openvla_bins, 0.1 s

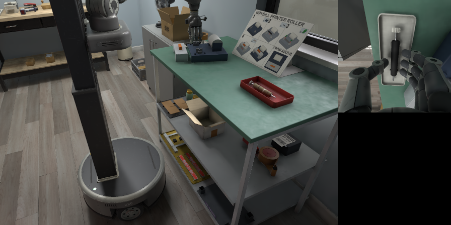R 178 -536 1732, 3 82 57, 35 52 -78, 31, tips 0 -28 176, 30 26 178, 0 26 178, -30 26 178. Base. Camera 1478, -3 -82 -57

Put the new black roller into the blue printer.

128 130 130 128 128 128 52 128 128 128 128 128 128 128 128 128 128 128 128 128 128 128
